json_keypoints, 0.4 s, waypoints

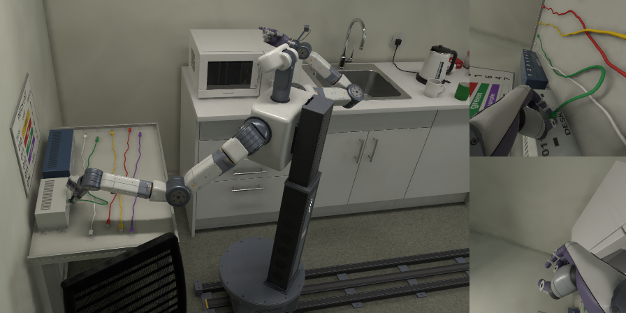R 339 -408 573, 62 69 37, 77 -63 -12, 14, tips 15 26 125, 16 67 125, 6 44 75, -10 40 66, -21 39 59. L 649 588 60, 40 36 -84, -69 73 -1, 2, tips 20 -34 124, 17 -58 126, 6 -45 63, -10 -43 56, -22 -42 51. Base. Camera -519 1539 1303, 36 -74 -57, -87 -49 8
{"right": {"points": [265.2, -491.1, 528.6, 326.0, -397.2, 575.2, 352.5, -418.7, 571.2], "thumb": [14.7, 26.0, 124.6], "index": [15.5, 67.1, 125.1], "middle": [6.3, 43.7, 74.7], "ring": [-9.9, 40.0, 66.3], "little": [-20.7, 38.9, 59.4]}, "left": {"points": [601.2, 544.3, 161.2, 641.5, 596.1, 60.1, 656.8, 579.8, 60.3], "thumb": [19.6, -34.1, 123.6], "index": [16.7, -58.0, 125.7], "middle": [6.4, -44.9, 63.2], "ring": [-10.0, -43.5, 55.7], "little": [-21.9, -41.9, 51.1]}, "base": [0.0, 0.0, 0.000]}

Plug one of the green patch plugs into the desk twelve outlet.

{"right": {"points": [266.5, -489.7, 529.0, 327.4, -395.7, 575.4, 353.9, -417.2, 571.4], "thumb": [14.8, 25.7, 124.6], "index": [15.3, 67.4, 125.1], "ring": [-9.9, 40.1, 66.5], "little": [-20.4, 38.9, 59.4]}, "left": {"points": [586.4, 531.3, 154.9, 624.3, 589.2, 55.4, 647.5, 563.8, 55.4], "thumb": [17.9, -26.8, 123.8], "index": [15.3, -67.0, 124.7], "middle": [6.4, -45.9, 67.1], "ring": [-10.0, -39.5, 59.7], "little": [-21.0, -39.9, 56.1]}}
